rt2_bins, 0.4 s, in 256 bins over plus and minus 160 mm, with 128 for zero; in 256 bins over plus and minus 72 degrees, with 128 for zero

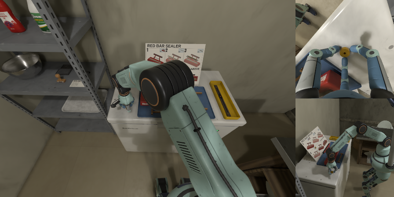R 479 343 19, 0 0 -100, 95 31 1, 33, tips 0 -24 147, 21 12 147, -22 13 146. Base. Head 0 52. Camera 48 210 665, 62 0 -79, 0 -100 0

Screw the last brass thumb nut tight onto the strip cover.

0 128 128 128 128 128 128 239 128 133 128 123 126 128 132 126 128 128 128 128 128 128
